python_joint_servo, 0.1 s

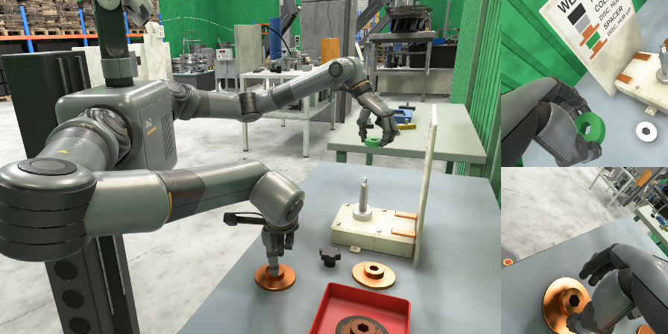R joints 42 89 -54 137 106 -46 -41, 402 -155 47, 1 1 -100, 3 100 1, 54, tips 16 11 123, 27 82 125, 6 82 125, -13 40 66. L joints 57 52 -30 84 77 -77 -8, 691 228 202, -1 0 -100, -76 65 1, 42, tips 17 -16 124, 26 -75 125, 6 -75 124, -14 -43 56. Torso joints 582. Base. Camera 416 -822 501, -8 94 -34, 100 7 -4
right.servo_j([0.734, 1.560, -0.943, 2.388, 1.845, -0.803, -0.718])
right.gripper.move(0.054)
right.move_thumb(0.016, 0.011, 0.123)
right.move_index(0.027, 0.082, 0.125)
right.move_middle(0.006, 0.082, 0.125)
right.move_ring(-0.013, 0.040, 0.066)
left.servo_j([0.998, 0.915, -0.517, 1.468, 1.340, -1.352, -0.132])
left.gripper.move(0.042)
left.move_thumb(0.017, -0.016, 0.124)
left.move_index(0.026, -0.075, 0.125)
left.move_middle(0.006, -0.075, 0.124)
left.move_ring(-0.014, -0.043, 0.056)
torso.move(0.582)
base.move(0.000, 0.000, 0.000)

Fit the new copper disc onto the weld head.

right.servo_j([0.723, 1.541, -0.955, 2.373, 1.835, -0.805, -0.745])
right.gripper.move(0.044)
right.move_thumb(0.017, 0.017, 0.123)
right.move_index(0.027, 0.078, 0.125)
right.move_middle(0.006, 0.077, 0.125)
left.gripper.move(0.028)
left.move_thumb(0.022, -0.055, 0.111)
left.move_index(0.025, -0.056, 0.120)
left.move_middle(0.006, -0.054, 0.116)
left.move_ring(-0.013, -0.043, 0.056)
